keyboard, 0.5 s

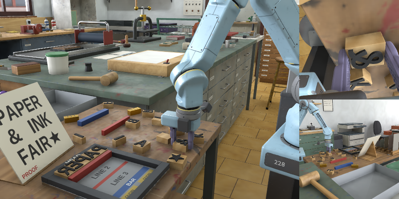R 113 369 747, 5 100 6, -87 1 49, 41. Base. Camera 388, 0 30 95, 100 0 0

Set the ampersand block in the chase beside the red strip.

> a11 r36 s6 x6
